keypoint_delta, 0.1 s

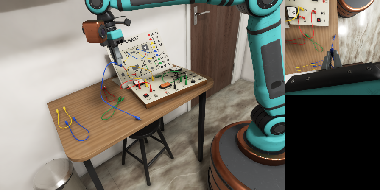R -138 246 679, 8 99 -7, 66 -11 -74, 9. Base. Camera 1298, -8 52 85, 99 15 0

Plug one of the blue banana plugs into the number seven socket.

R510433502470498480465503501 B500500500
